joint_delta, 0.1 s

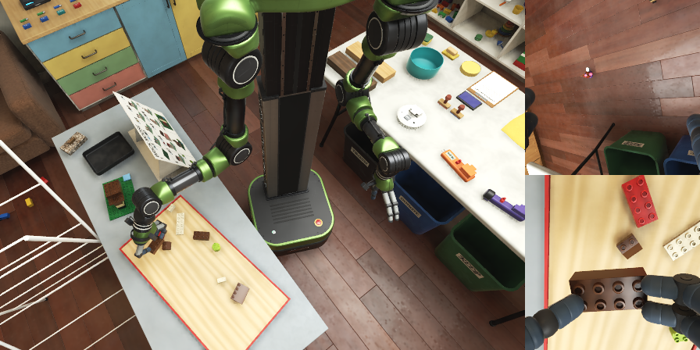R joints 63 1 98 17 -61 154, 317 -618 925, 2 -1 -100, -77 64 -3, 43, tips 0 -31 129, 12 30 131, -12 30 131. L joints 3 -24 126 0 -109 0, 370 235 952, 55 3 -84, -83 -5 -55, 126, tips 0 75 145, 12 -74 147, -12 -73 147. Torso joints 759. Base. Camera 758 -260 2107, -47 7 -88, 20 98 -3

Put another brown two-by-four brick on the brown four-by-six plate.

R592520487477497526485t500524486i500482492m500482492 L500500500500500501500 B500500500
